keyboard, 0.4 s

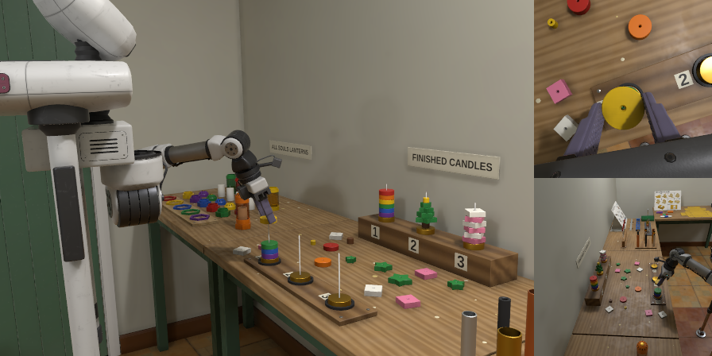R -10 337 1363, 35 93 13, 34 0 -94, 47. Base. Camera 483, -1 17 99, 100 3 0

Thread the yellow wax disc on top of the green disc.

> f44 x6
